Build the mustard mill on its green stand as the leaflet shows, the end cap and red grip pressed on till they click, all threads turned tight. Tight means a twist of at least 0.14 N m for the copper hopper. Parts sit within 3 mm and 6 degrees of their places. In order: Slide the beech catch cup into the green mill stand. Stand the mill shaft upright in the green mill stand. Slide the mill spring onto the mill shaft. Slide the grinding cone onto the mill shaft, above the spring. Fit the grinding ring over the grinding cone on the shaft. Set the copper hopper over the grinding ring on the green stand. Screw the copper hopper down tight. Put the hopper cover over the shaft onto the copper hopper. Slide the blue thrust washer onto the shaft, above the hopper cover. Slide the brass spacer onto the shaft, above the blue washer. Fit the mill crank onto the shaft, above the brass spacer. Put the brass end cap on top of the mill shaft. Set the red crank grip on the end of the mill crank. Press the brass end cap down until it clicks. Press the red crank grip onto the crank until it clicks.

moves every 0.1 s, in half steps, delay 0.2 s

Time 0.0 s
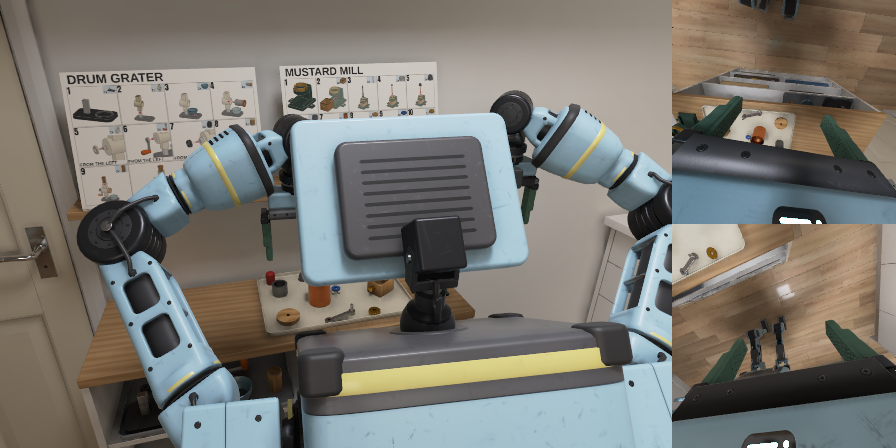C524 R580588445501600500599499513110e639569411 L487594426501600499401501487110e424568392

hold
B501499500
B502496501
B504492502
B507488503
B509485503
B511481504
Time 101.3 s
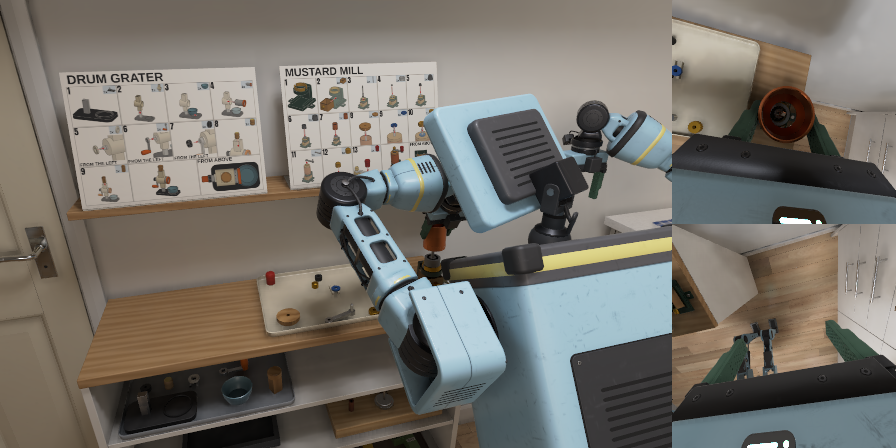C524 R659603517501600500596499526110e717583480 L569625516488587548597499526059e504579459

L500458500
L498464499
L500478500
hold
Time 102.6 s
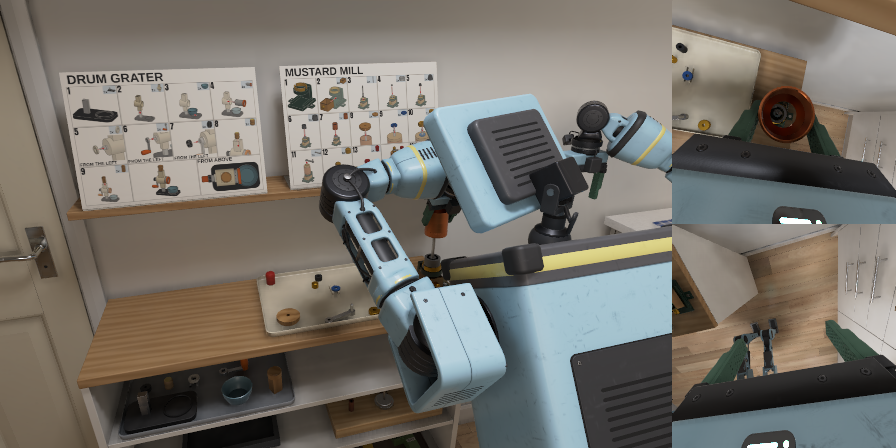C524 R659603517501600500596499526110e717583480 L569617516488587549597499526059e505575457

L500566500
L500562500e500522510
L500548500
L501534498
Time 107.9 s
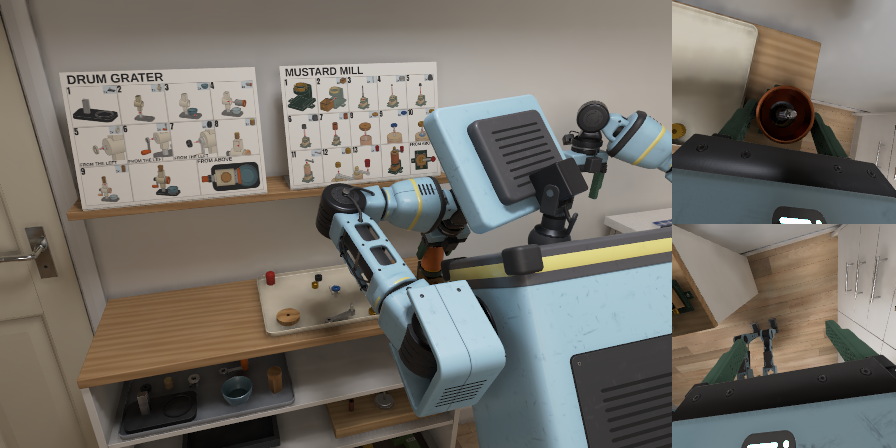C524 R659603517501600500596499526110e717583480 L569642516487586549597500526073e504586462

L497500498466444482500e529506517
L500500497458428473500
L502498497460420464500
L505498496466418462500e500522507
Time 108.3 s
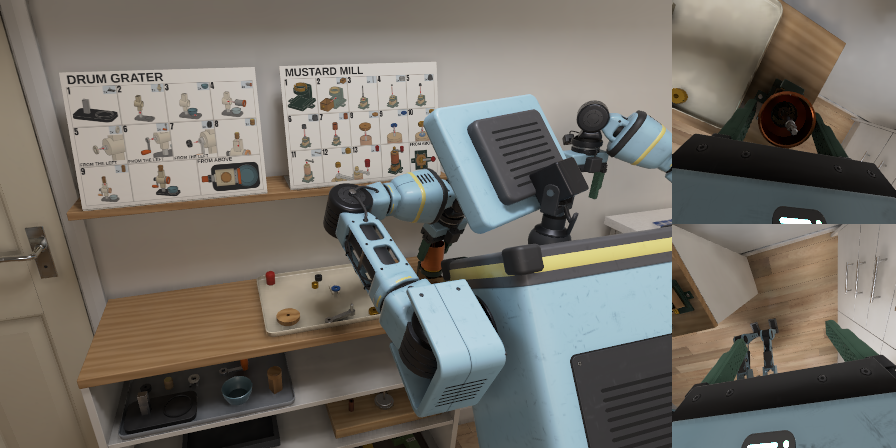C524 R659603517501600500596499526110e717583480 L569642515485595526583498556073e508587464

L501498498481414473500
L500498500496408489500e497496498
L503500500501402498500
L503500500501398498500e504480495
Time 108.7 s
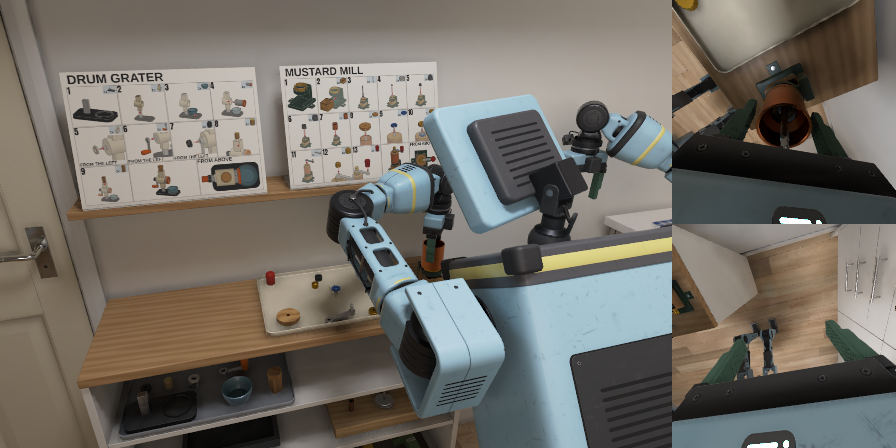C524 R659603517501600500596499526110e717583480 L569641515501600500531500595073e509591466

L500500500501398498500
L497500500500398500500
L500500500498398499500e505480494
L500500500500398500500
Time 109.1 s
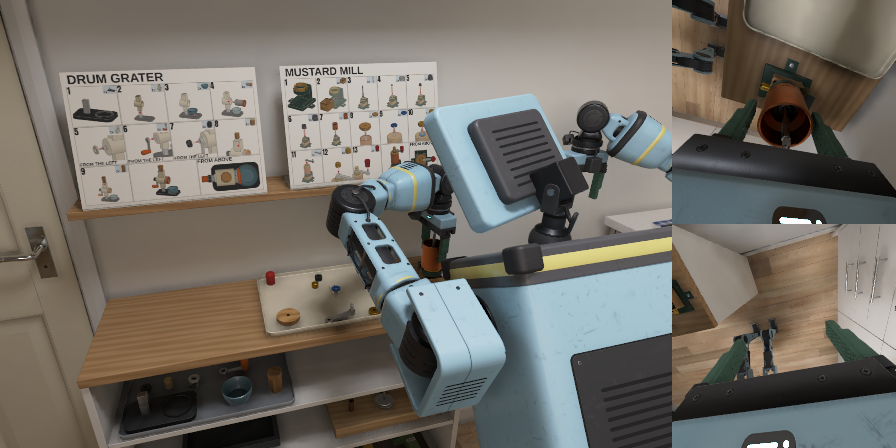C524 R659603517501600500596499526110e717583480 L569641515501600501455500590073e509588465

L500500500500398500500
L501500498501398498500e505482494
L500500500501396498500
L500500500501396498500e508478493
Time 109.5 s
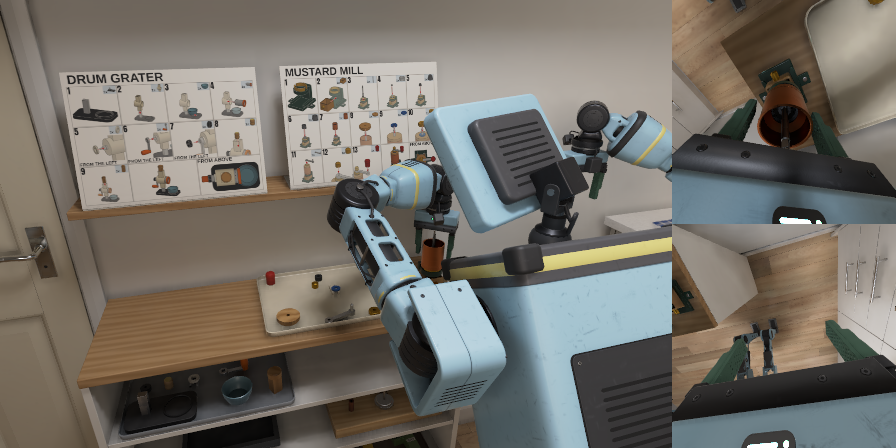C524 R659603517501600500596499526110e717583480 L569641515500600500405500532073e510584464

L500500500500398500500
L500500500498398499500e510478493
L500500500501398498500
L500500500501398498500
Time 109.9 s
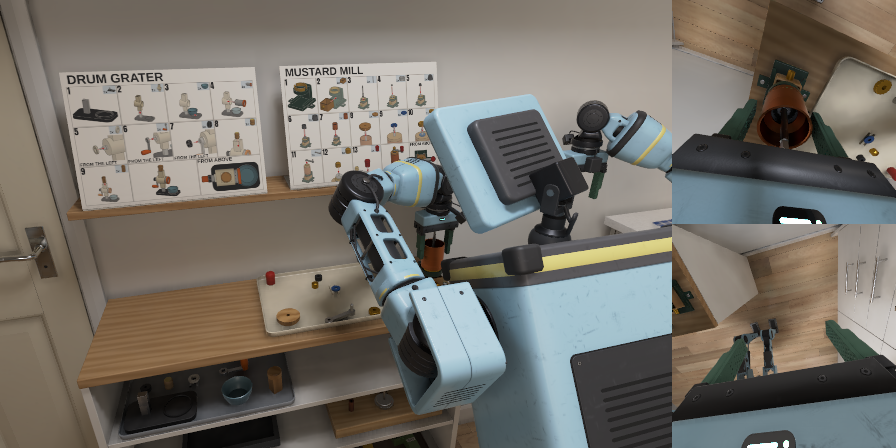C524 R659603517501600500596499526110e717583480 L569641515500600500411500455073e512580463

L500500500501400498500e512476491
L500500500500404500500e505490496
L500498500500424500500
L500502500498450499500
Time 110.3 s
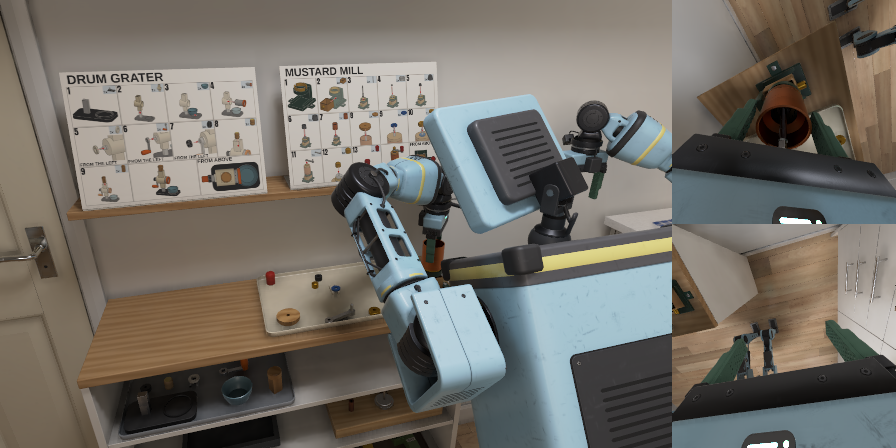C524 R659603517501600500596499526110e717583480 L569641515500600501468501405073e514575461

L500500500500474500500
hold
hold
hold
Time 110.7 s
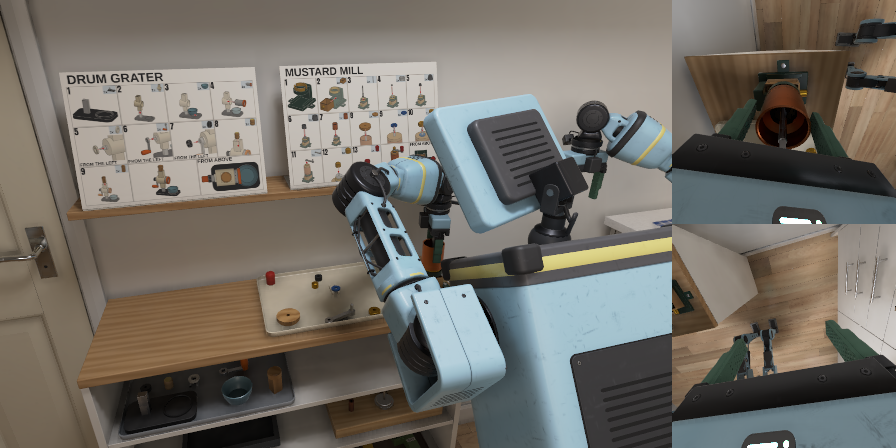C524 R659603517501600500596499526110e717583480 L569641515500600500500500400073e515574461

L500500500500500500480
hold
hold
hold
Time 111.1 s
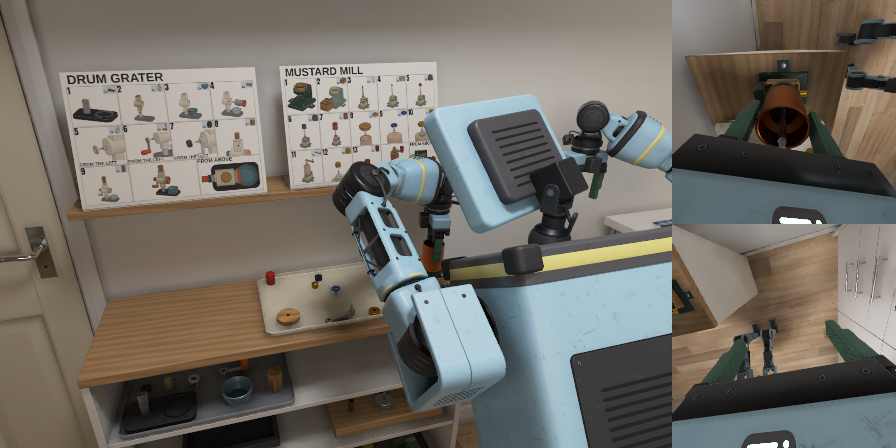C524 R659603517501600500596499526110e717583480 L569641515500600500500500400059e515574461

hold
L500500500500502500494
hold
hold
L500500500500528500500
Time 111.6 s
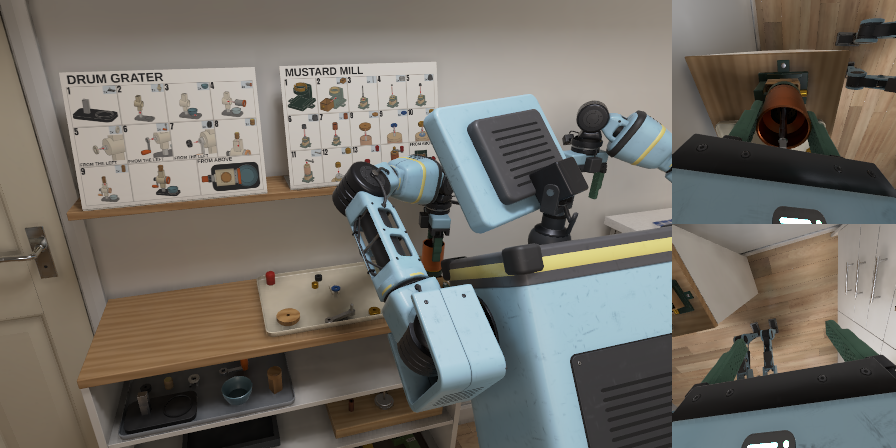C524 R659603517501600500596499526110e717583480 L569641515500600500500500400059e515574461

L500500500500562500500
L500500500500588500500
L500500500500604500500e490520507
L500500500500610500500
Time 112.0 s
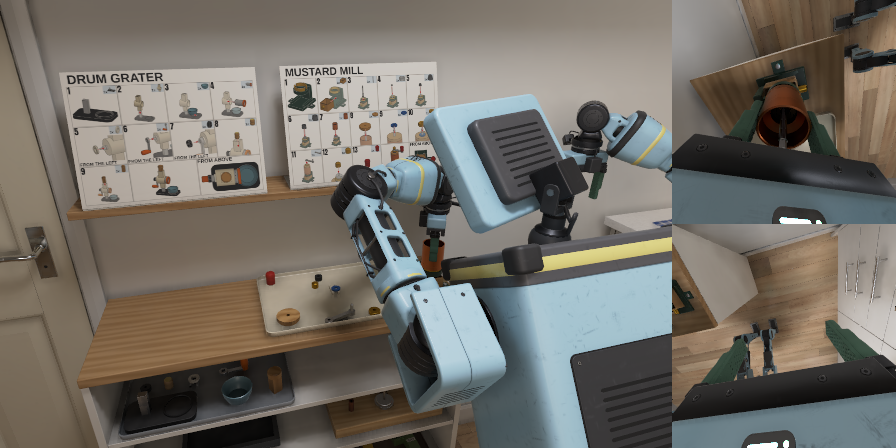C524 R659603517501600500596499526110e717583480 L569641515500600500468500405059e514576462

L500500500500610500500
L500500500500612500500e492522507
L502500501499612502500
L502500501499612502500e498516506
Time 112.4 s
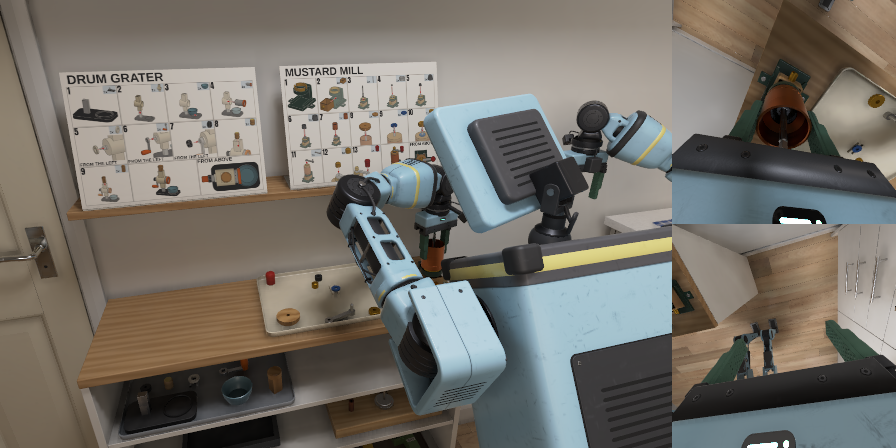C524 R659603517501600500596499526110e717583480 L569641515501600500408501460059e511582463

L502500501500612503500
L502500501500612503500
L502500501500612503500e500520507
L503500502500612503500e502510504
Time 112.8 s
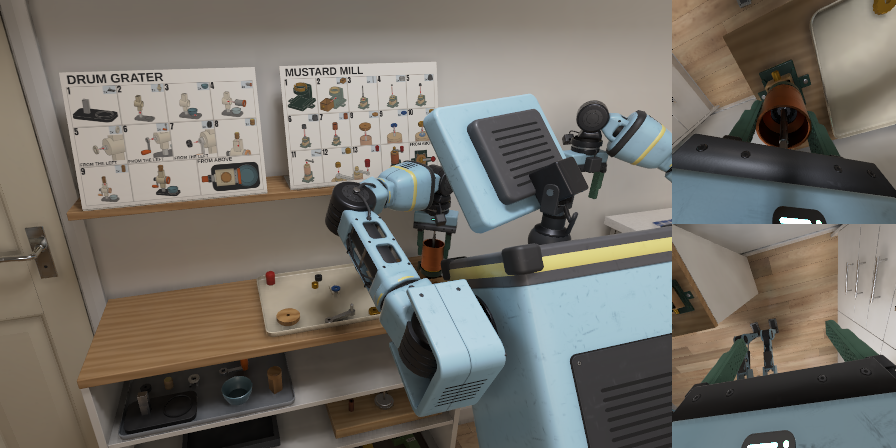C524 R659603517501600500596499526110e717583480 L569642515501600500410501543059e509586465

L503500502500612503500
L504502501502612501500
L504502501502612501500e499516504
L504502501502612501500
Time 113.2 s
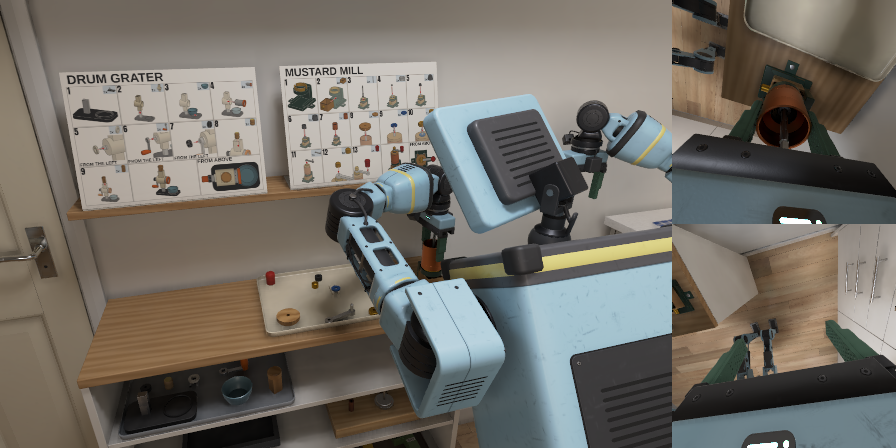C524 R659603517501600500596499526110e717583480 L569642515501600500474501596059e509590466

L504502501502614501500e500510503
L503502500502614501500
L503502500502610501500
L504500498502594501500e500510503
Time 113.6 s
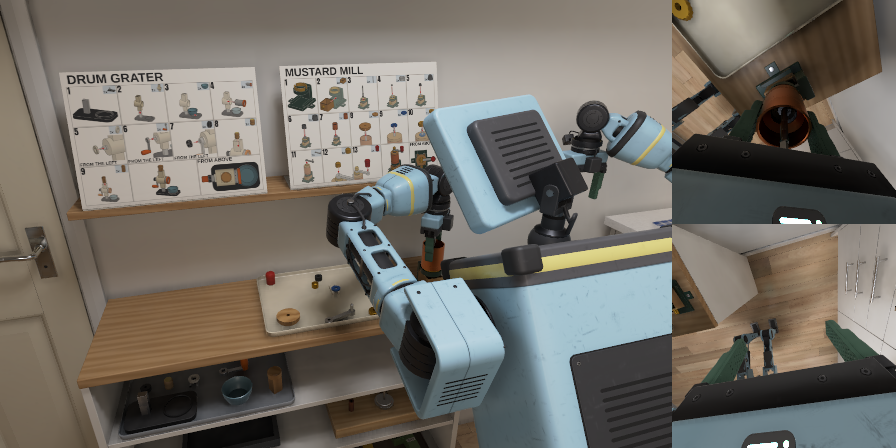C524 R659603517501600500596499526110e717583480 L569642515501600499556500583059e509594467

L504500498502572501500
L504500498502542501500
hold
hold
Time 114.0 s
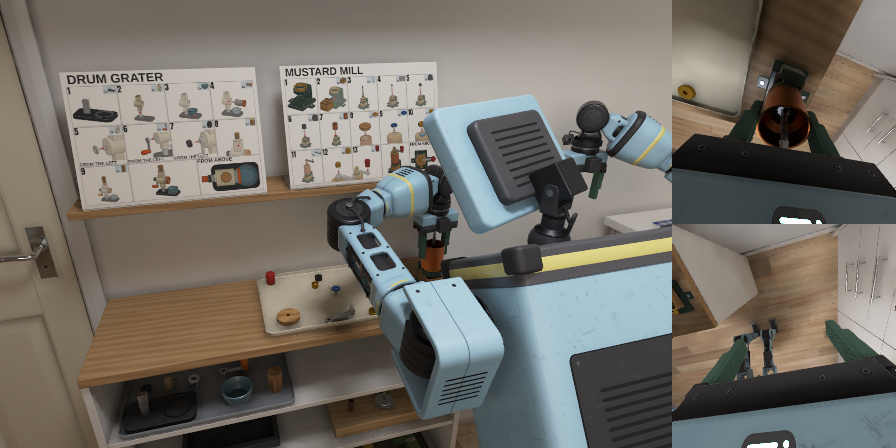C524 R659603517501600500596499526110e717583480 L569642515501600500594500533059e509596467

hold
L502500497500500500511
hold
hold
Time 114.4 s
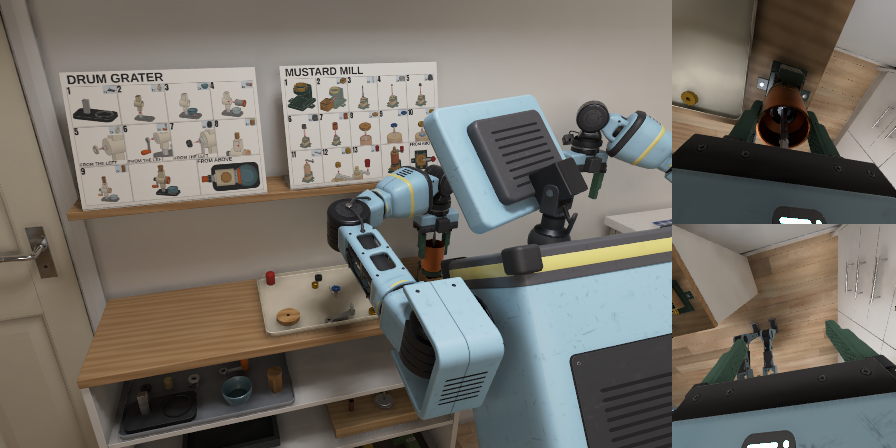C524 R659603517501600500596499526110e717583480 L569642515500600500595500530059e508597468

hold
L499502502500482500500
L500500500500454500500e500490497
L500500500500428500500
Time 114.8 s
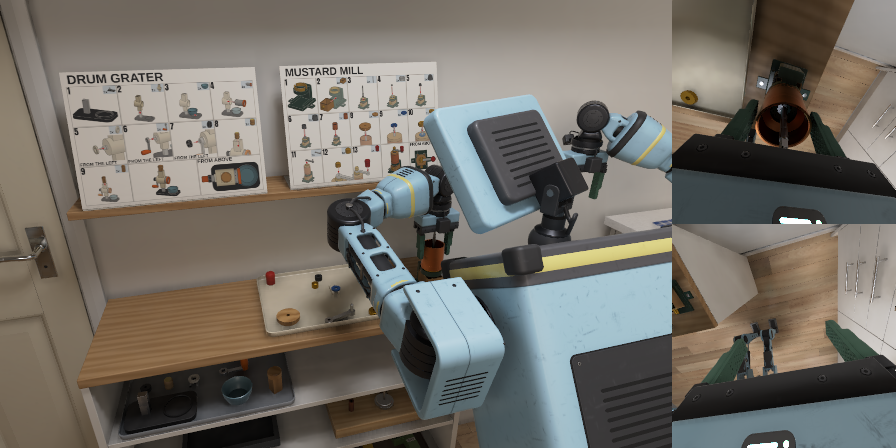C524 R659603517501600500596499526110e717583480 L569642515501600500595499532070e508597468

L500500500501406498500e500488497
L500502500501392498500
L500498500500388500500e502486497
L500500500498388499500e504480495
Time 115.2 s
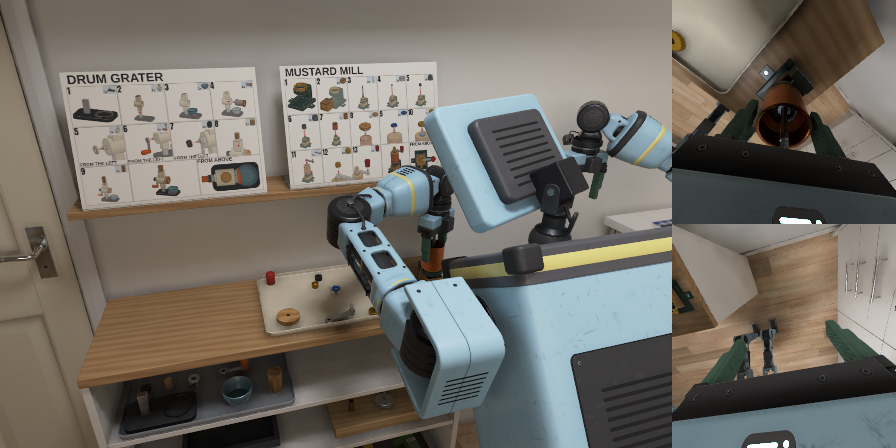C524 R659603517501600500596499526110e717583480 L569642515501600500560499580070e508595467

L502500501501388498500
L500500500500388500500
L500500500498388499500e504482495
L500500500501388498500
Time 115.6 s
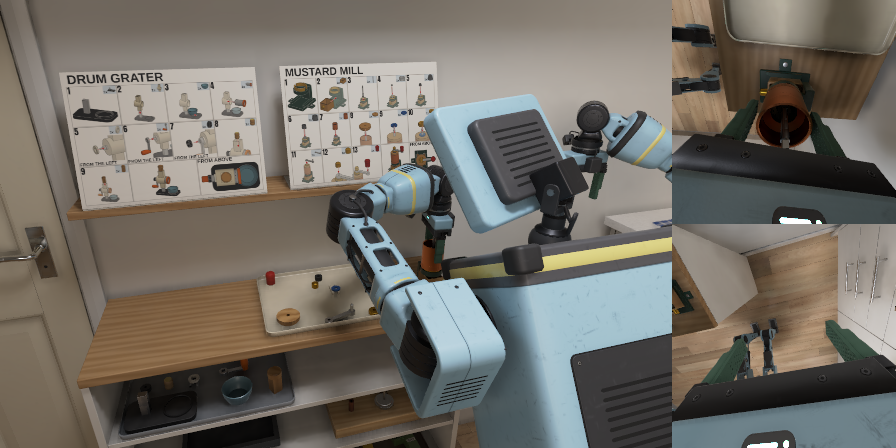C524 R659603517501600500596499526110e717583480 L569642515500600500478500598070e509591466

L500498500501388498500
L501500498500388500500e505480494
L500500500500388500500
L500500500501388498500e505480494
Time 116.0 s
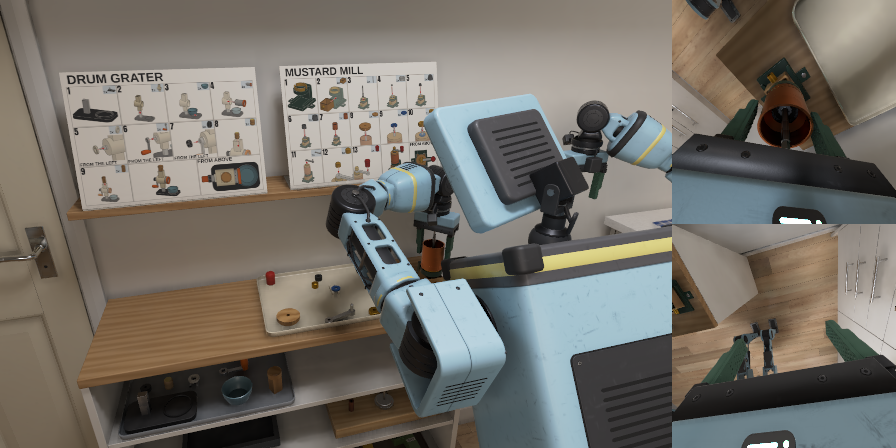C524 R659603517501600500596499526110e717583480 L569642515501600500412501547070e509588465

L500500500500388497500
L501500498500388497500e508476493
L500500500500388500500
L500498500500388500500
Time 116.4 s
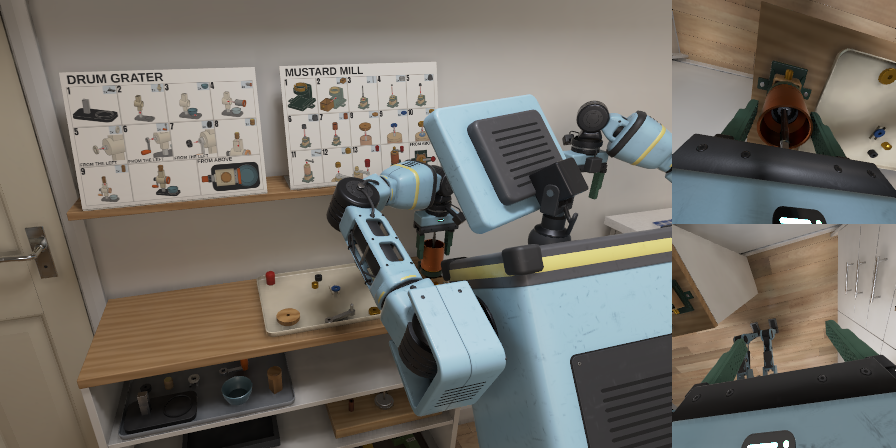C524 R659603517501600500596499526110e717583480 L569642515501600500407501464070e511584464

L500500500501388498500e509478492
L500500500501398498500
L500500500500416500500e510480493
L500500500500442500500
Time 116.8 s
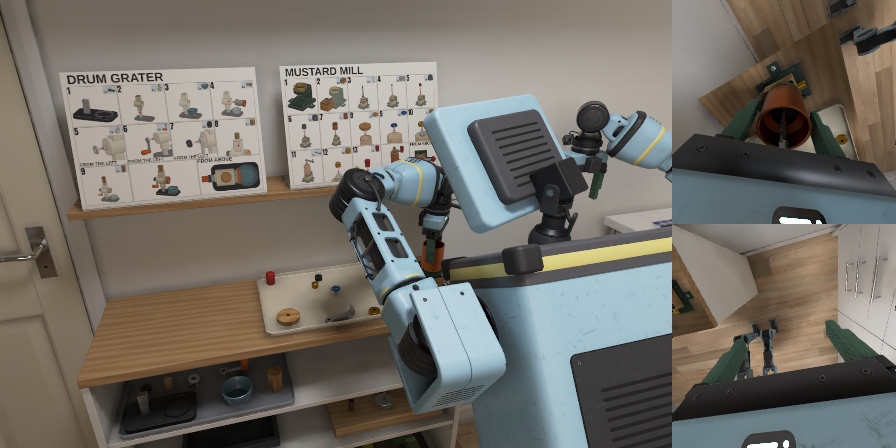C524 R659603517501600500596499526110e717583480 L569642515500600501466501406070e513578462

L500500500500474500500
hold
hold
hold
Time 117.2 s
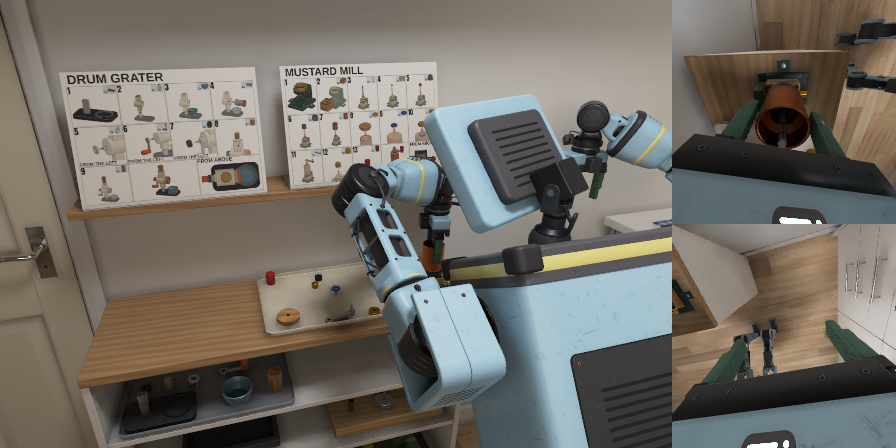C524 R659603517501600500596499526110e717583480 L569642515500600500500500400070e514575461

L500500500500500500484
hold
L500500500
hold
L500500500500516500500
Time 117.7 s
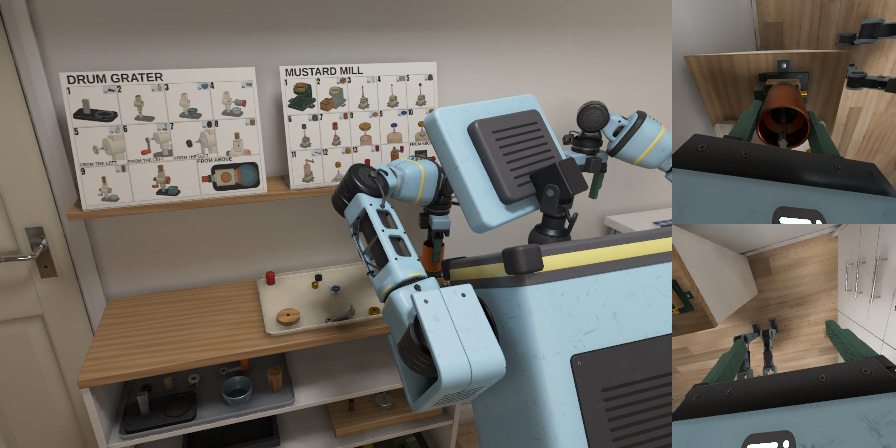C524 R659603517501600500596499526110e717583480 L569642515500600500500500400060e514575461

L500500500500546500493
L500500500500574500504e492514504
L500500500500596500500
L500500500500608500500e490522507
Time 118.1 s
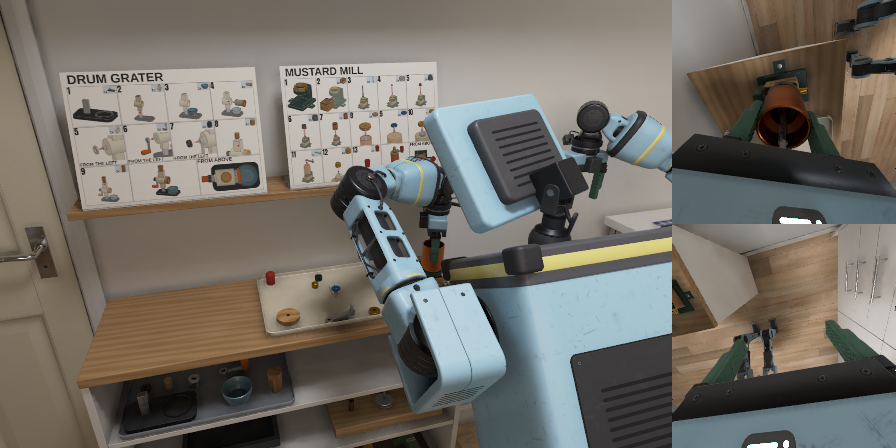C524 R659603517501600500596499526110e717583480 L569642515500600500477500403059e513577462

L500500500500610500500
L500500500500610500500e491524508
L502500501499612502500
L502500501499612502500e497520508
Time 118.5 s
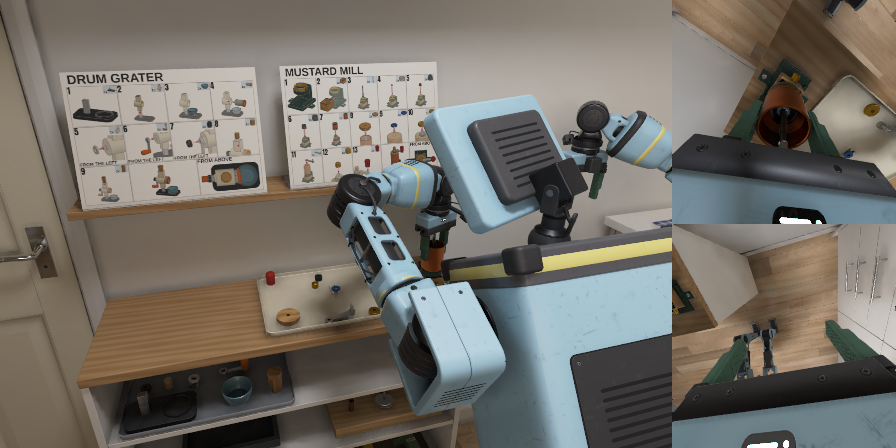C524 R659603517501600500596499526110e717583480 L569642515501600500413501450059e511582463

L502500501499612502500
L502500501500612503500e498518506
L502500501500612503500e499514504
L502500501500612503500
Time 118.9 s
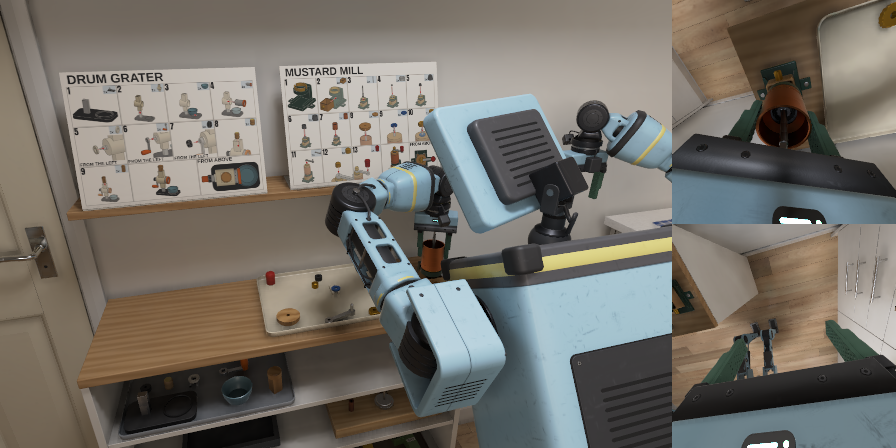C524 R659603517501600500596499526110e717583480 L569642515501600500406501533059e509587465

L503500502500614503500e501516506
L503500502502612501500
L504500501502612501500e502508504
L504500501502612501500
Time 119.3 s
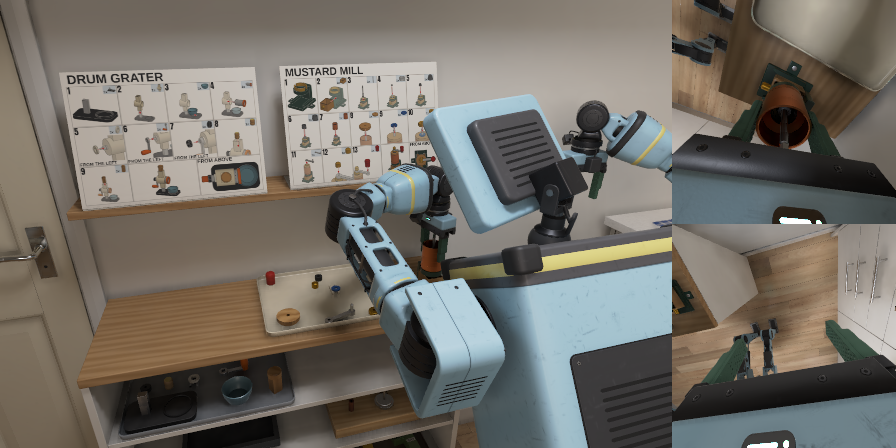C524 R659603517501600500596499526110e717583480 L569642515501600500464501593059e509591466

L504500501502612501500
L503500500502612501500e500510503
L503500500502612501500
L503500500502604501500
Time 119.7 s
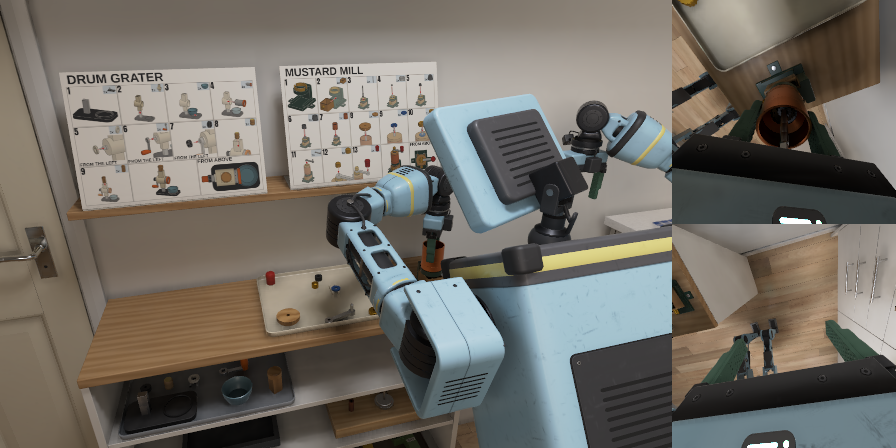C524 R659603517501600500596499526110e717583480 L569642515501600499547500588059e508594467

L503500500502586501500
L504500498502558501500e500500500
L503500500502526501500
hold
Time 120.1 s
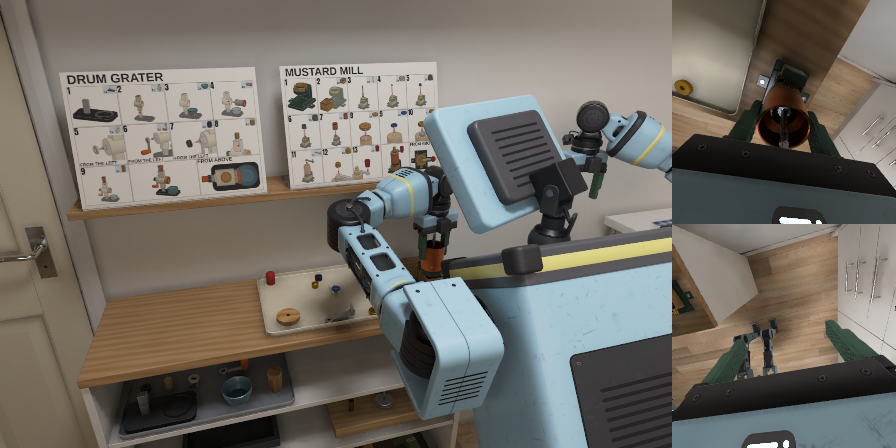C524 R659603517501600500596499526110e717583480 L569642515501600500593500537059e508597468

hold
hold
L502500497500500500511
hold
hold
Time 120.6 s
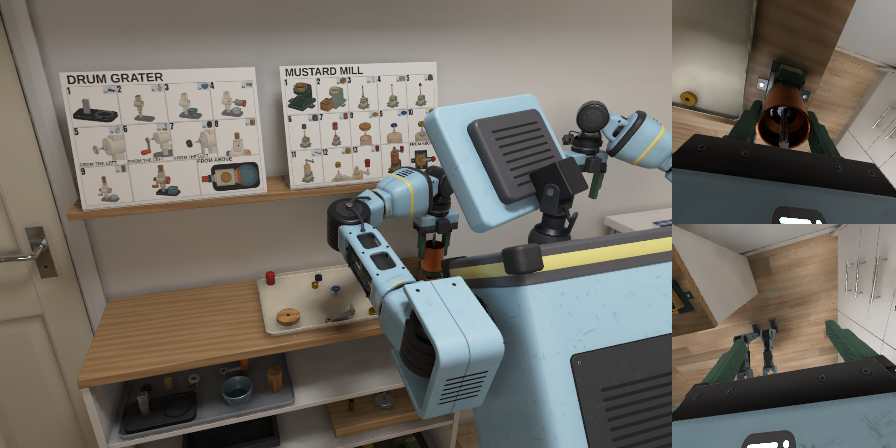C524 R659603517501600500596499526110e717583480 L569642515500600500595500530059e508596467

hold
L499500502500484500500
L499500502500456500500
L500500500501428498500
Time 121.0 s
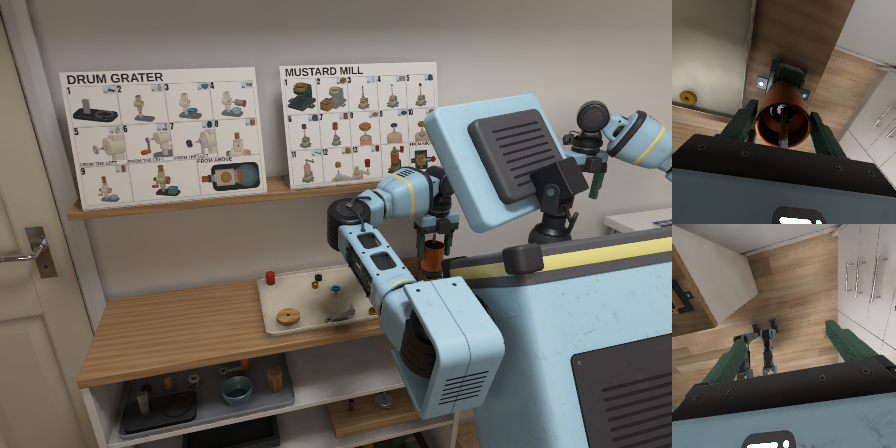C524 R659603517501600500596499526110e717583480 L569642515501600500595500532070e508596467

L500500500501408498500e500488497
L500500500500396500500
L500500500500392500500e502486497
L500500500500392500500
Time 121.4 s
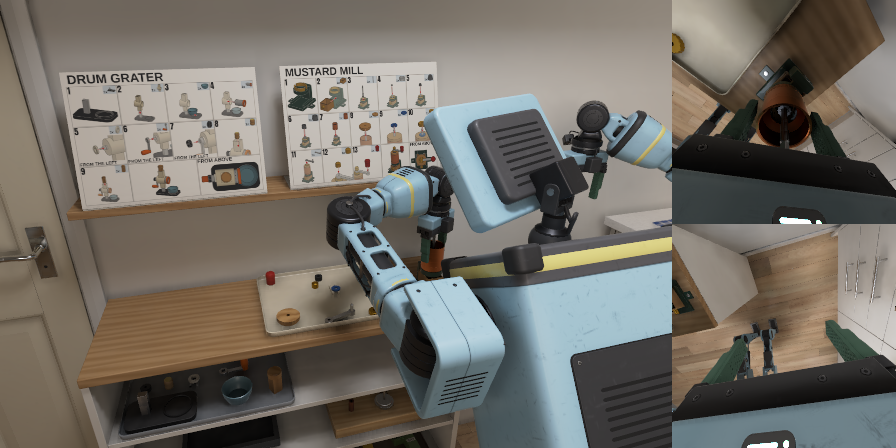C524 R659603517501600500596499526110e717583480 L569642515501600500561499579070e508595467

L500500500501392498500e501484496
L501500498500392497500
L500498500498392499500e504482495
L500500500500392500500
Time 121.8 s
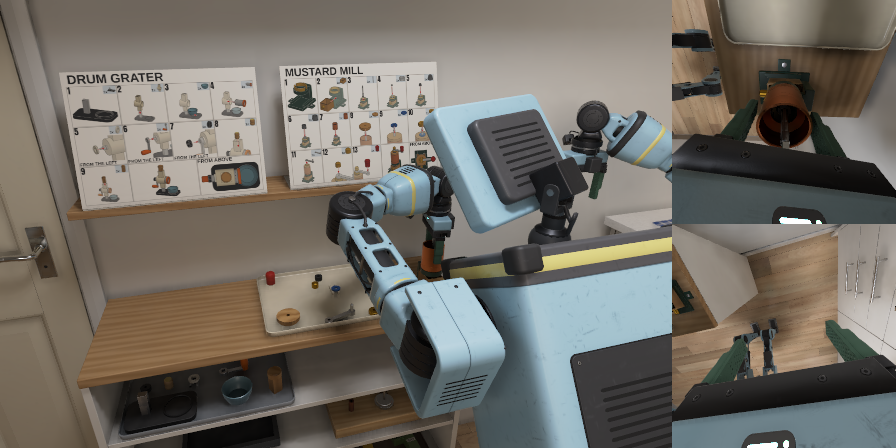C524 R659603517501600500596499526110e717583480 L569642515500600501483499599070e509592466

L500500500500392500500e504482495
L500500500501392498500
L500498500501392498500e505478494
L500500500498392499500
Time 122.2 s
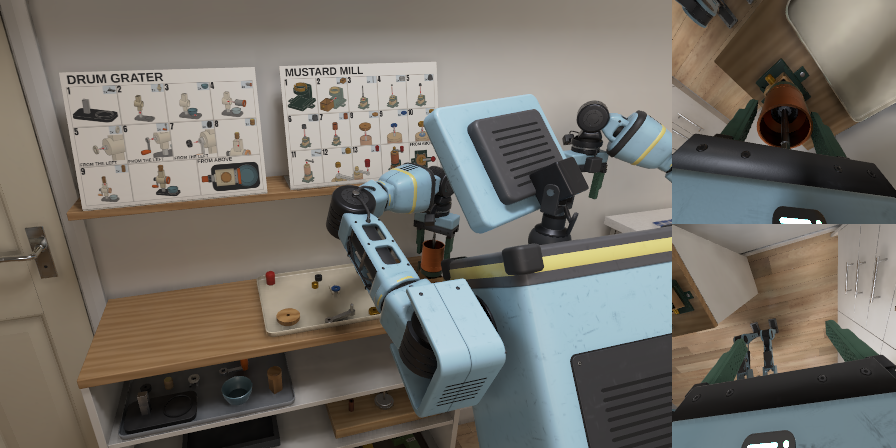C524 R659603517501600500596499526110e717583480 L569642515500600500416500554070e509588465

L500500500498392499500
L501500498501394498500e505480494
L500500500501394498500
L500500500500392500500e508478493
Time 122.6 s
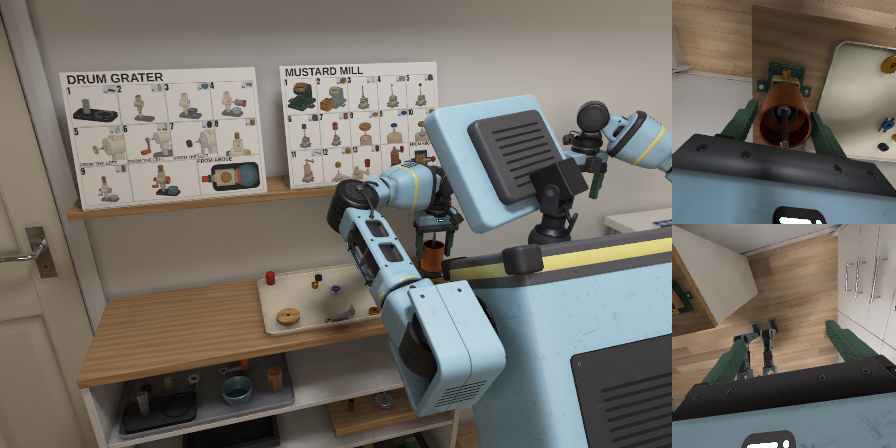C524 R659603517501600500596499526110e717583480 L569642515501600500403501474070e510585464

L500500500500392500500
L500500500500402500500e510474490
L500500500500418500500
L500498500501444498500
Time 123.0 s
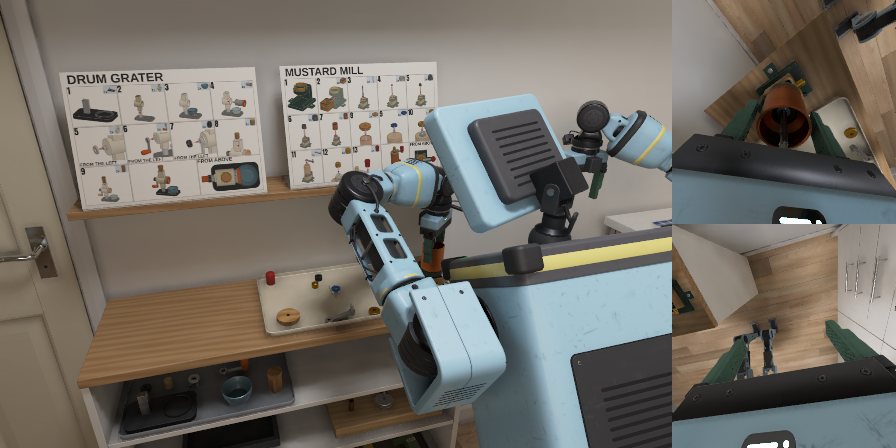C524 R659603517501600500596499526110e717582480 L569642515500600500452500412070e512580463

L500500500501476498500
hold
L500500500500500500500
hold
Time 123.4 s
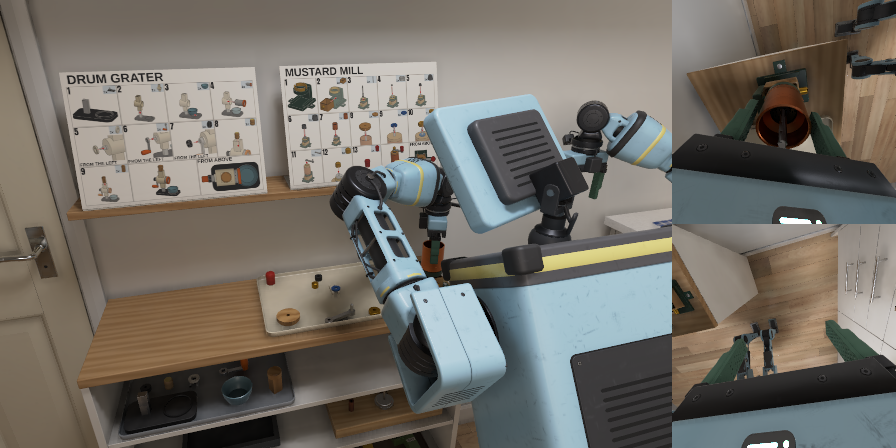C524 R659603517501600500596499526110e717583480 L569642515501600500484501401070e513577462

hold
L500500500500500500483
hold
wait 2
L500500500500516500500
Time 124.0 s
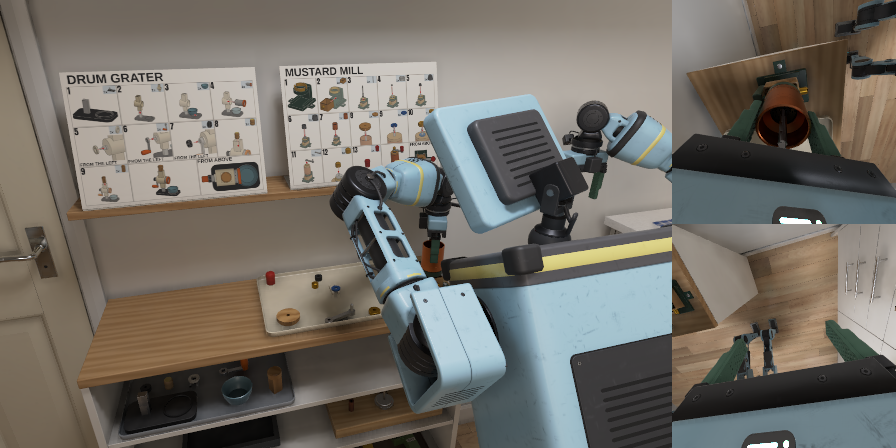C524 R659603517501600500596499526110e717583480 L569642515501600500485501401059e513577462

L500500500500542500494
L500500500500570500500
L500500500500590500500e494514505
L500500500500602500500
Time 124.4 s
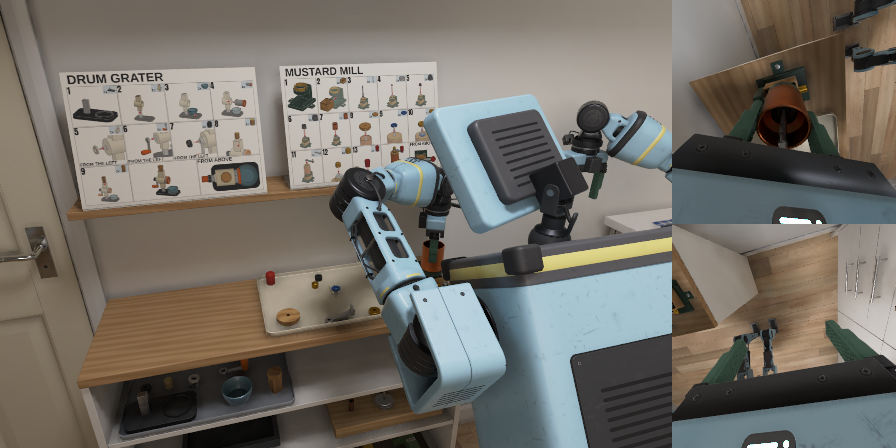C524 R659603517501600500596499526110e717583480 L569642515501600500470500405059e513578462

L500500500502606501500
L502500501502606501500e495518506
L502500501502606501500
L502500501499604502500
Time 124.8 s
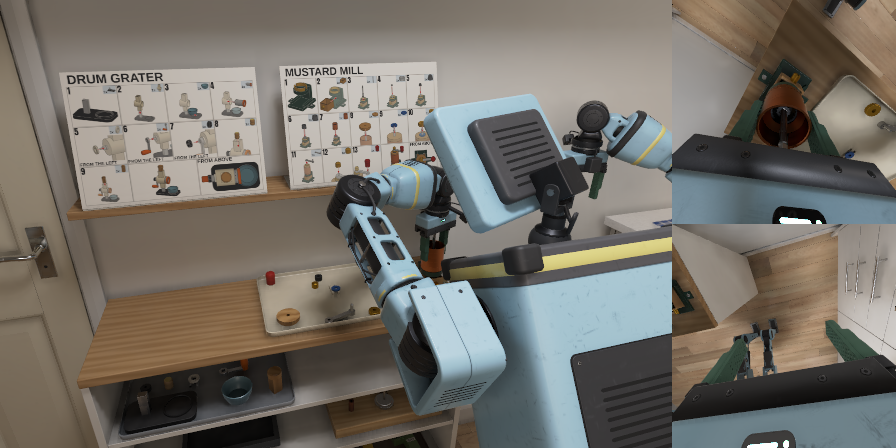C524 R659603517501600500596499526110e717583480 L569642515501600500413501451059e511583464

L502500501499604502500e498518506
L502500501502606501500
L502500501502606501500e499512504
L502500501500606503500
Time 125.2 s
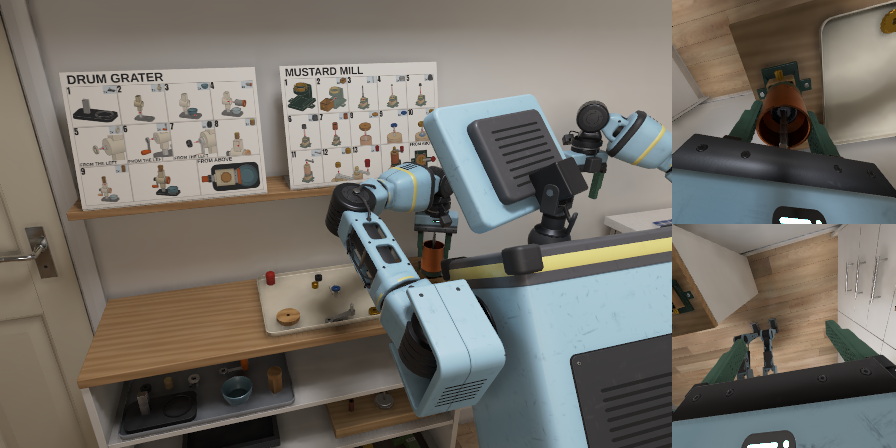C524 R659603517501600500596499526110e717583480 L569643515501600500404501528059e509587465

L502500501500606503500
L502500501502606501500e499512504
L503500500502606501500
L503500500502606501500
